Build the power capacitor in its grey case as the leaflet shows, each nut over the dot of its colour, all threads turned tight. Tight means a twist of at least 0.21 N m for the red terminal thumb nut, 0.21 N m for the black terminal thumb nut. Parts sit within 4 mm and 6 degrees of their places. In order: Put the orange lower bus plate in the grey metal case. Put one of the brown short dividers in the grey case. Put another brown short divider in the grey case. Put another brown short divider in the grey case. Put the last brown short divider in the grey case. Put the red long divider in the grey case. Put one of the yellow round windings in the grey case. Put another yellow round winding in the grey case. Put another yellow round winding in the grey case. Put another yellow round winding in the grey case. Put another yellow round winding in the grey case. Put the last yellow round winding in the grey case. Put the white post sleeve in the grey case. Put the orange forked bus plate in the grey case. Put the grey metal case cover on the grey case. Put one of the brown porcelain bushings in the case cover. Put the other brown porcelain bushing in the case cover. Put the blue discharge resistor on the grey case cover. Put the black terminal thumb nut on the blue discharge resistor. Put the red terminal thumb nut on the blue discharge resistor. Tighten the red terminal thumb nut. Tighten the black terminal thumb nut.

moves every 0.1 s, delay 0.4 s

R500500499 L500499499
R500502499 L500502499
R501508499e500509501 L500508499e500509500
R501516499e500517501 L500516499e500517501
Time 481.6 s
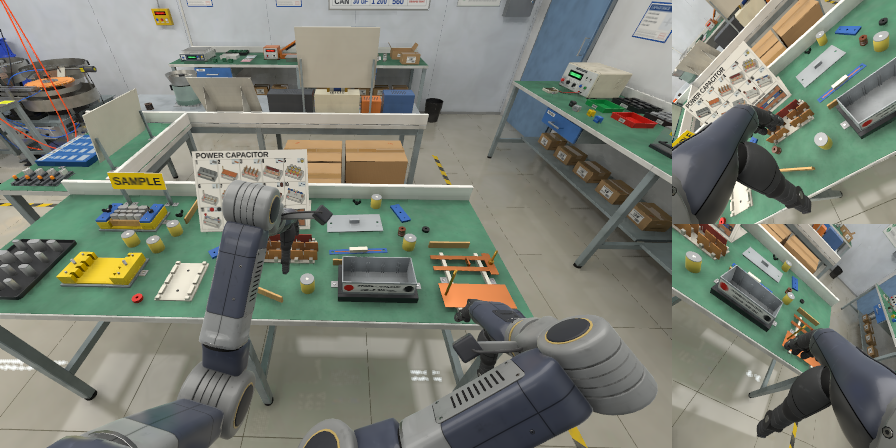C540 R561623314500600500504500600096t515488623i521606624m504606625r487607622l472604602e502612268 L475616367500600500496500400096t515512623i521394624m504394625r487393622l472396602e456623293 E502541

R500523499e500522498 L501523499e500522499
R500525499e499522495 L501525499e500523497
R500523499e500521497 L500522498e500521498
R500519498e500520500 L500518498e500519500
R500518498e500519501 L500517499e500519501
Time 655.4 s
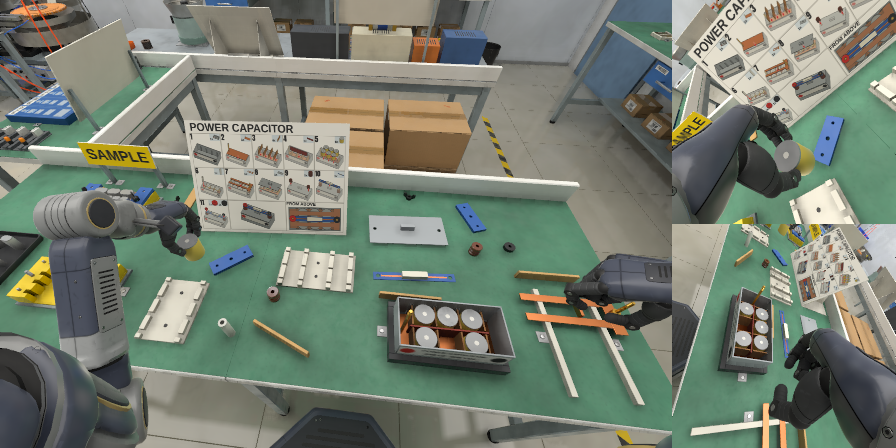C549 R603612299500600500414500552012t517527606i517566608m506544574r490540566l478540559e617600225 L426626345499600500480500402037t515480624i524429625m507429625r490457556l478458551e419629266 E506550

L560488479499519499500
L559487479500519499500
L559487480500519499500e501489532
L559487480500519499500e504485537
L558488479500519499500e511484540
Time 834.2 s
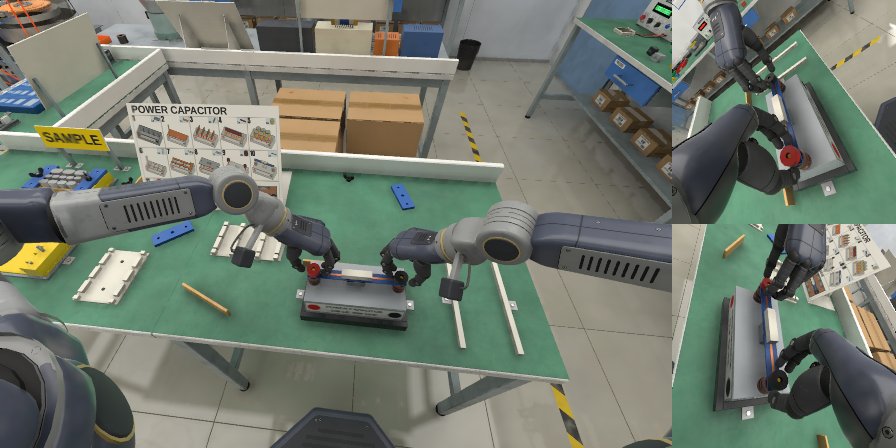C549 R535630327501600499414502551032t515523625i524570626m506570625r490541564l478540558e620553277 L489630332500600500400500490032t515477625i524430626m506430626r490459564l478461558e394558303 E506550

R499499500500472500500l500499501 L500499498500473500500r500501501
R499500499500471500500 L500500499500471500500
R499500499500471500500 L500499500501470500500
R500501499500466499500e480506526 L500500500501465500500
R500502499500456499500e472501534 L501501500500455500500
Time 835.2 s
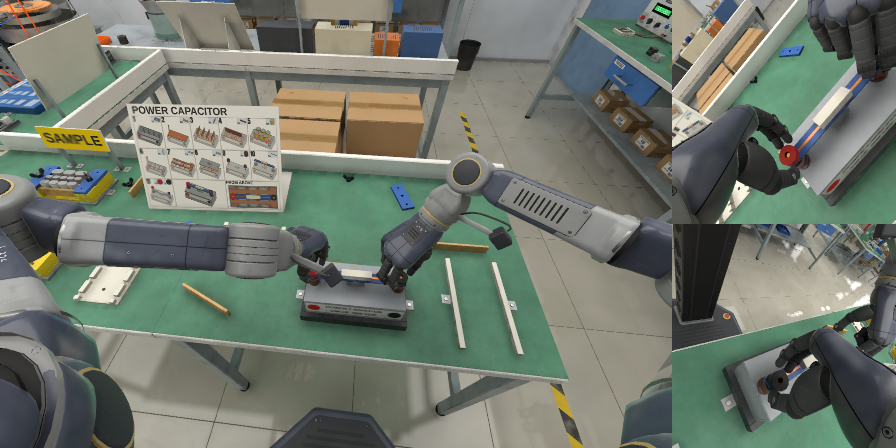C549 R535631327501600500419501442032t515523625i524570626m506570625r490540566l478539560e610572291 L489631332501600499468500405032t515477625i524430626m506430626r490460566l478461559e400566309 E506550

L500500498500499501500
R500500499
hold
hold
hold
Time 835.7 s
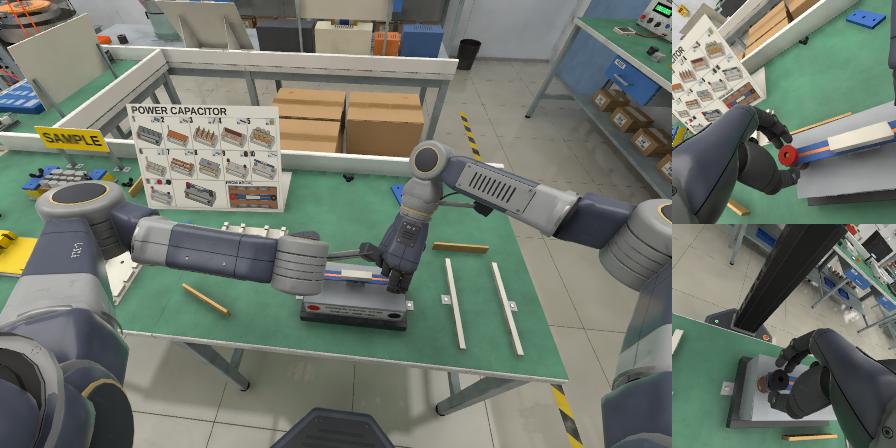C549 R535631327501600501456501410032t515523625i524570626m506570625r490540566l478539560e598570302 L489631331501600501516500401032t515477625i524430626m506430626r490460566l478461559e416577318 E506550

R500500498
L500500499
hold
hold
hold
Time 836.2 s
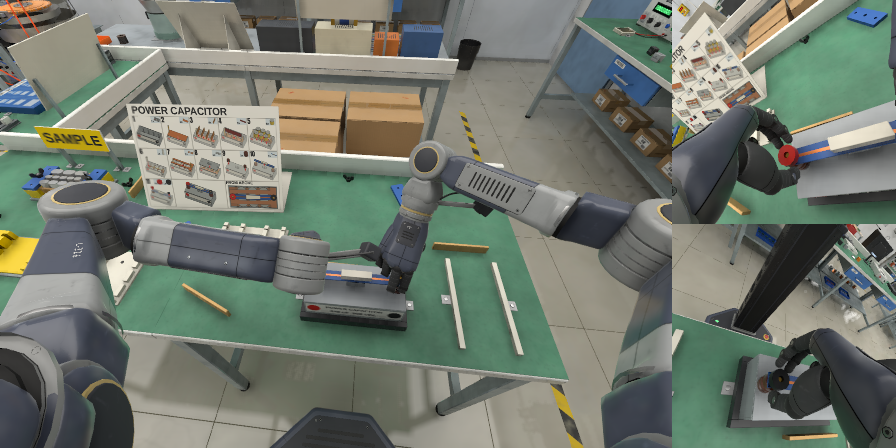C549 R535631327501600501455501410032t515523625i524570626m506570625r490540566l478539560e598571301 L489631331500600500517500401032t515477625i524430626m506430626r490460566l478461559e417577318 E506550

R500500499499502501500t500506500i500494500m500496500 L499499499500502500500t500494500i500507500m500506500
R500500499499504501500 L499499499500505500500
R500499499499508501500i500494500m500496500 L500499499500508500500t500494500i500507500
R499499499500514500500t500499499m500495500e509500493 L500499499500513500500t500498499i500503499m500503499e487490495
R499499499500523500500i500499499 L501499499500523500500t501488497i499507498m500504498r500500499
R500499499500530500500t500502499i500497499m500501500e522504480 L501499499500531500500t502479493i498511496m500509496r500500497l501500497
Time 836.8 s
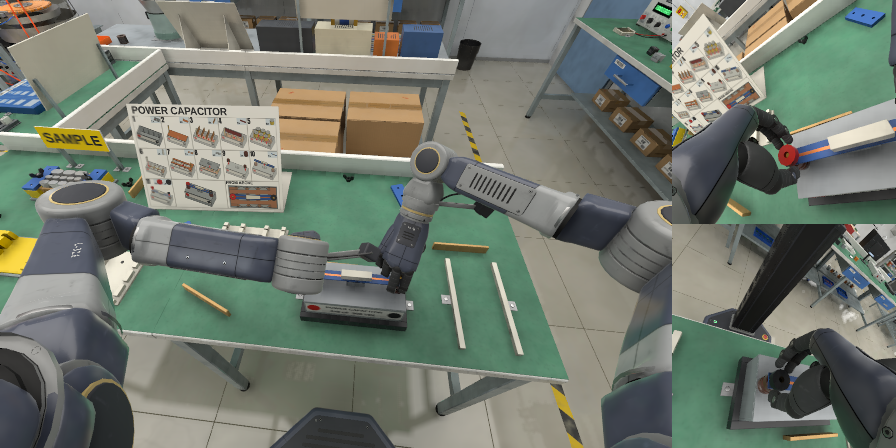C549 R535632327500600500453500412026t515526625i524566626m506568625r490540566l478539560e599571301 L489632332500600500513500401025t515474625i524434626m506434626r490460566l478461559e415576318 E506550

R500499499500534500500t501513497i499493498m500498498r500501499l501500499 L501499498500534500500t502471490i498514495m500512495
R500500500500535500500t502521495i498489497m500493497r500500497l501501497e523501475 L501499498500535500500t502472490r500500497e470478480
R500500500501535501500t503517496i498491498m500493498 L501499498500535499500r500500497l501499498
R500499500501534501500t503518495i498490497m500494498r500500497e520497475 L501499497500535499500l501499498e483468484
R500499499500534500500t503519494i498488496m500493497r500500497l501500498 L500499496500535499500r500500497l500499498
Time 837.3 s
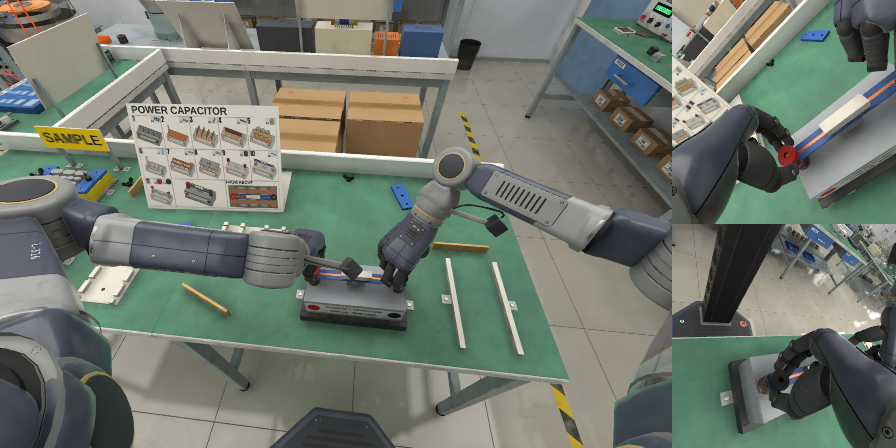C549 R535631327500600499423500437024t514525624i524564625m506565625r490540566l478539560e605572295 L489631332499600500474500403021t516472624i524436625m506436625r490460564l479461558e406571313 E506550

R500500499500534500500t502520494l501500498 L500499497499534499500e504452497
R501499499500530500500r500500497l500500498 L500499498500530499500m499513495r500499497l500500498e507465500
R501499499500526500500t503521494r500501497l500500498 L500499499500525500500e499497499
R500500499501524500500t504522493i497487496m499491497l500500498 L500499499500524500500r500499497l500499498e490529496
R500500499500526500500t504523493r500501497l500501498 L499499499500527500500e490543496
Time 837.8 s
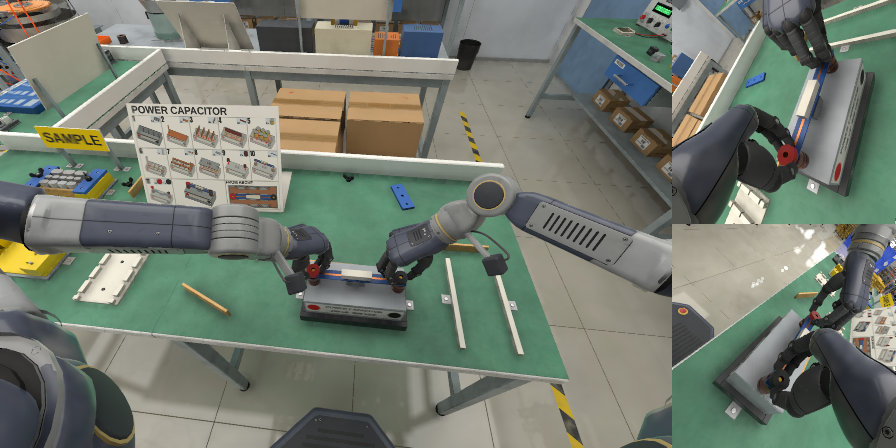C549 R535631327500600500400500504020t514528624i524563625m506564624r490540561l479540555e619570279 L489632331499600500417499445020t514471624i524437625m506435625r490460560l479460554e397549304 E506550

R500500499500529500500l500501498e500478499 L499499498500530500500
R500500499500530500500t504524492i498486495m500491496r500501498e501487499 L499499498500531499500i497514495r500499499l500499499
R500500498500529500500r500501499l500501499 L499499498500530499500
R500500498500530500500t504525492i497485495m500490496l500501499 L499499498500530500500
R500500498500533500500t504526491r500501499 L499499498500532501500e520511518
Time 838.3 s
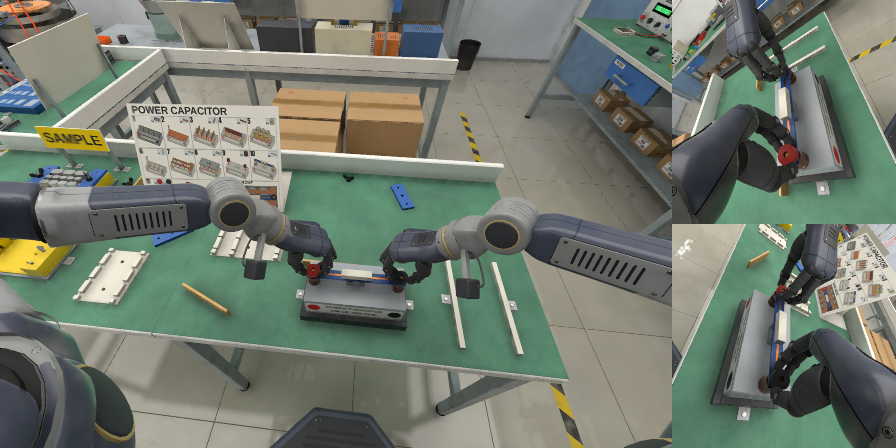C549 R535631327500600500415500552020t514528624i524563626m506564625r490541557l478541552e622559275 L489631331499600500400499492020t515471624i524436625m505436625r490459557l478459552e394560303 E506550

R500500499500535500500t505526491r499501499 L499499499500534501500
R500500499500535500500 L498499499500535500500e526504521
R500499499500535499500 L498499499500535500500
R500500499500536499500e475523530 L499499499500535501500
R499500499500536499500 L499499500500535501500e532496520
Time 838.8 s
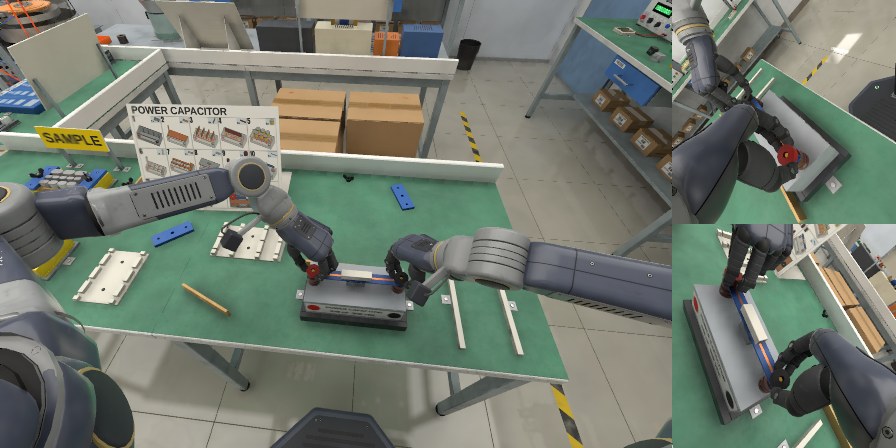C549 R535632327500600500453500588020t514529624i524563626m506564625r490542556l478542551e621565275 L489632331500600500410500544020t515471624i524436625m505436625r490458556l478458551e399569307 E506550

R499500499500535499500 L499499500500535500500e532492518
R499500499500529499500 L499499500501529500500e527491514
R499500499500516500500 L499498500501516500500
L499498499
hold
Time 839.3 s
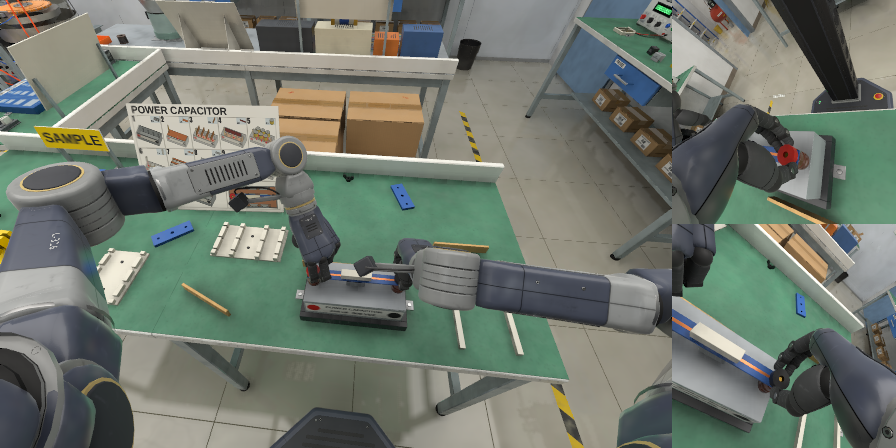C549 R535631327500600501524499597020t515529624i524564626m506564625r489542556l478542551e607582291 L489632331501600499463501593020t515471624i524436625m505436625r490458556l478458551e418569320 E506550

hold
hold
R500499498 Le501507500
Le501515499
Rt503519494i498488496m500493497 Lt501482494i499510497m501509496r500499500e501517498
R499500499500498499500t501505499i499497499m500498499 L500499499500498500500t500495499i500503499m500503499r500499500
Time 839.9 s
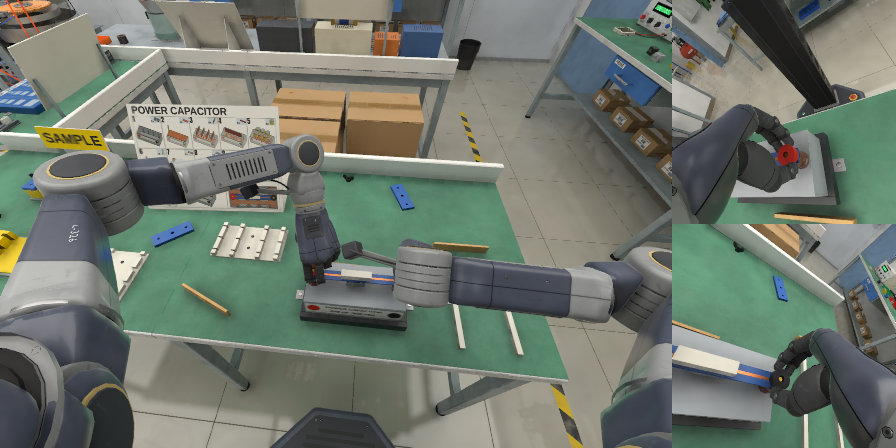C549 R535632327500600501538499593020t514529624i524564626m506564625r489542556l478542551e603584294 L489632332501600500476500597020t515471624i524436625m505436625r490458556l478458551e421567322 E506550

R499500499500494500500t500499500i500501500m500501500 L500499499500494501500t500501500i500499500m500499500r500501500
R499498499500488500500t500498500i500502500m500502500 L500498499500488501500t500502500i499497500m499498500r500501500
R499498499500479500500t500497500i500503500m500503500 L500497499500479500500t500503500i499497500m500497500
R500497499500464500500t499496500i500505500m500504500e533478472 L500496499501464500500t501504500i500496500m500496500e470504482
R500496499500453500500t500496500m500505500r501498503l500499501 L500497499501453500500i500496500m501496500r500502503l500500503e461502476
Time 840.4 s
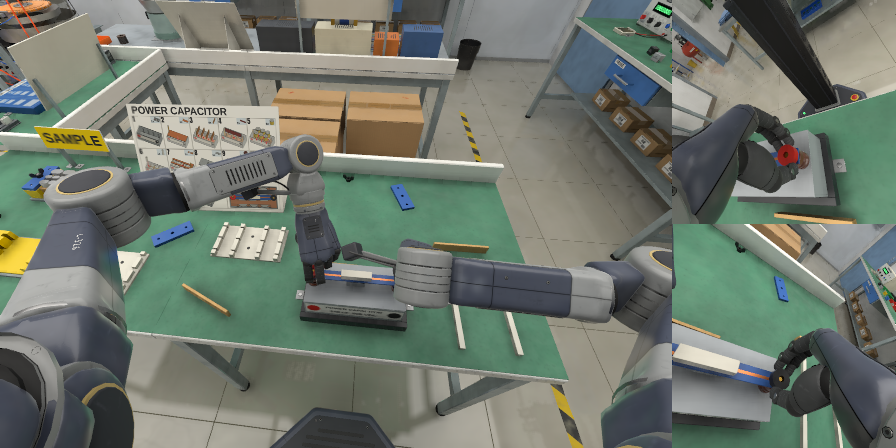C549 R535632327500600501534499594022t515528624i524565626m506565625r489542556l478542551e604583293 L489632332500600500472500596022t515472624i524435625m505435625r490458556l478458551e420573320 E506550

R500497498500452501500t500498500m500503500r500498506l501498505 L499498499500452499500i500497500r500501506l501502505
R500499498500455501500i500501499r500499505l500498504e521464472 L500499499500455499500i500499500l501503505e466500473
R500499499500461501500r500500503l501499506 L500499499500461499500r500500503l501502504
R501499500500467501500r500501504e501458497 L500500499500468500500r500500502l500500502
R501499501500471501500l501499504 L500500499500472500500r500500502l500500502
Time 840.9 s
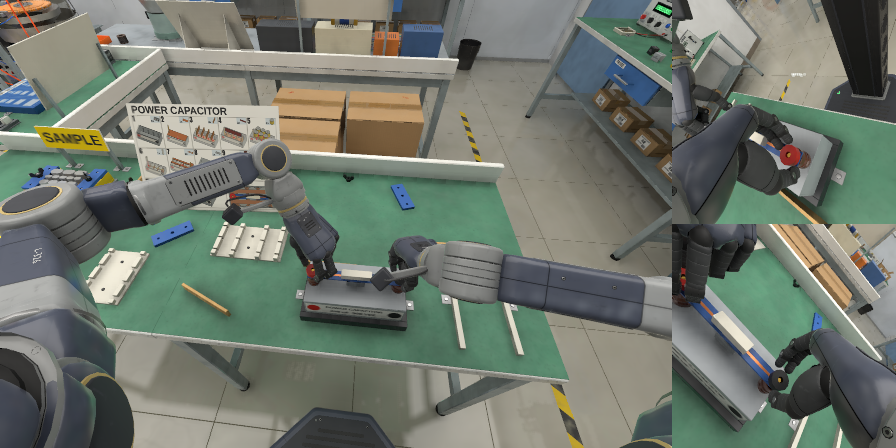C549 R535630327501600500467501594033t515523624i524571626m506571625r490541558l478541552e619571279 L489630332500600500418500557032t515477624i524430626m506430626r490460559l478459553e404575311 E506550

R500498502500473501500r500500502l500500502 L499499499500472500500t500499500l500500502
R500499501500472501500r500500502e502521499 L499499499501471500500r500500502e490484491
R500499499501470501500e502546498 L500500499501470500500r500500502e494478495
R500499498501468501500r500499501e497552501 L501500498500469500500l500500501e498473499
R500500499500467500500r500499501 L501500498499468500500
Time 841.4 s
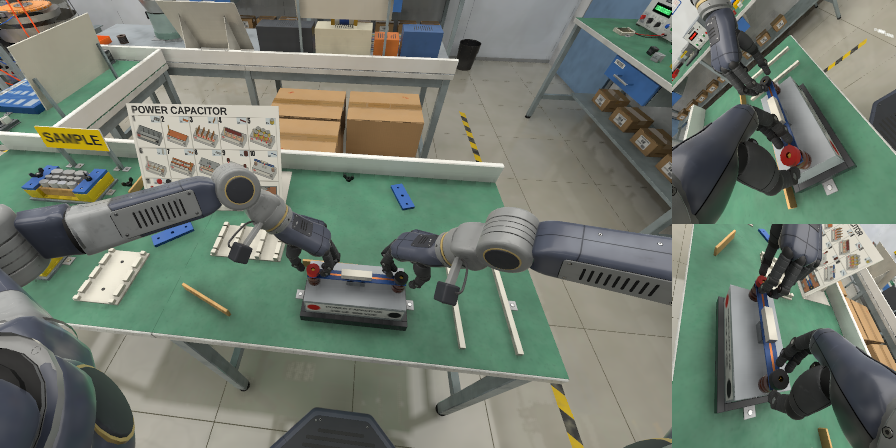C549 R535630327501600500418501557033t515523624i524571625m506571625r490541564l479539559e621554276 L489630332500600500400500497033t515477624i524430626m506429626r490460564l479461558e394571301 E506550

R500500499500467500500 L500499498500467500500
R499499499500466500500 L499499500500466500500
R499500499500464500500 L500499500500464499500
R500501500500458499500e475500533 L500501500501458500500
R500502500501452499500 L500502500501451501500
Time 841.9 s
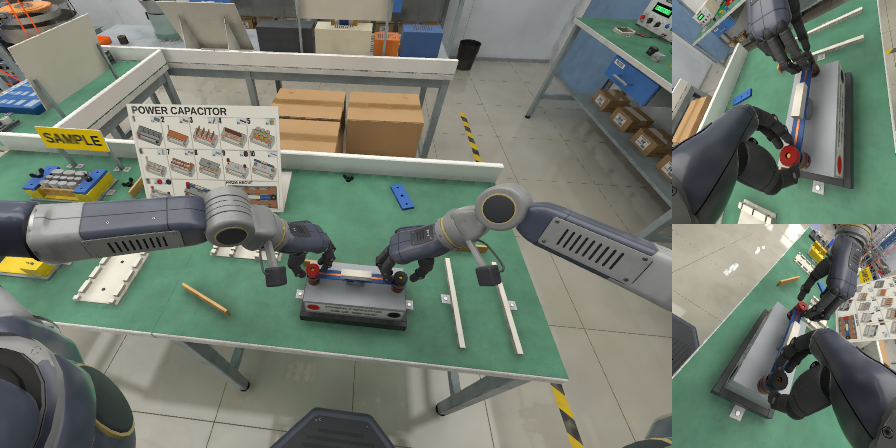C549 R535630327499600500400499500033t515523624i524571625m506571625r490540566l478539559e618574279 L489630331499600500419499442032t515476624i524430626m506429626r490460566l478461560e392563301 E506550

R500502500501449500500e464491539 L501502500500447500500e550532533
R500503499500451500500e463485536 L500502499500450501500
R500501499500469500500 L500501499501469502500
R500500498500489500500 L500501498501488501500
hold
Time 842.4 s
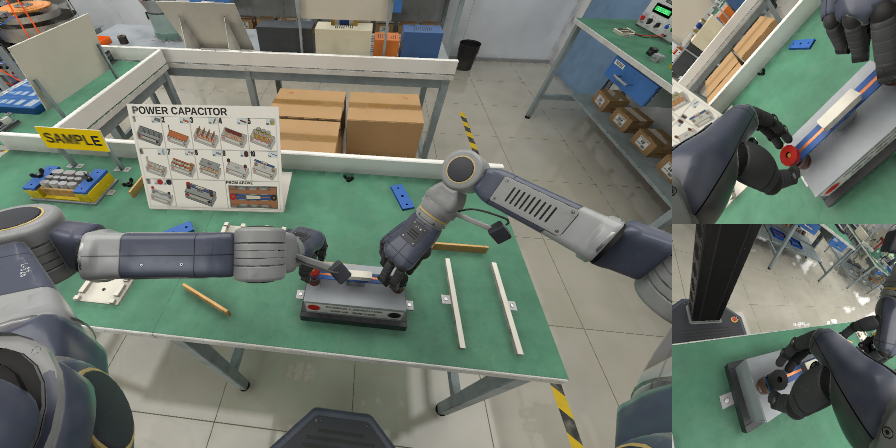C549 R535631327499600500433500426033t515523624i524571625m506571625r490540566l478539559e604574296 L489631332501600499488499401032t515476624i524430626m506429626r490460566l478461560e407581311 E506550

L499500498499500501500
hold
hold
R500499500500502499500t500504500i500497500m500497500 L501499500500502500500t500496500i500505500m500505500
R500499500501505499500t500505500i500490500m500490500 L501499499501505500500t500495500
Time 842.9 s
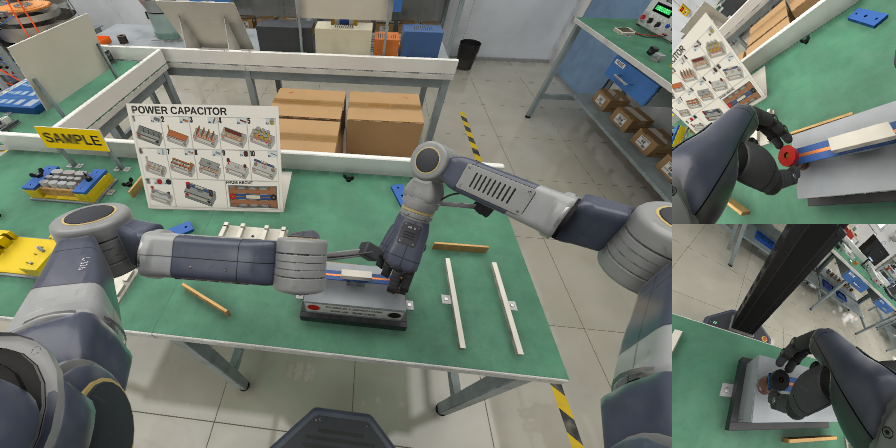C549 R535631327499600499456499410033t515523624i524571625m506571625r490540566l478539559e598571302 L489631332500600500517500401032t515476624i524430626m506429626r490460566l478461560e416585316 E506550

R500499500501509499500t500505500 L500499499501509500500i500506500m500506500
R500499499500513499500t500504500i500496500m500496500 L500500499500513500500t499500500i500506500m500506500
R500500499500522500500t501506498i499500499e515501488 L500500499500522500500t500495499i500502499m500502499
R500500500500531500500t503517495i498495498m500495497r500501498l501500498 L501500499500531500500t500484496i499506498m500506497r500500498l501500498
R500499500500534500500t504525491i498490496m500490495r500500497 L501500498500534500500t502473491i498510496m500510495r500500497e466480480
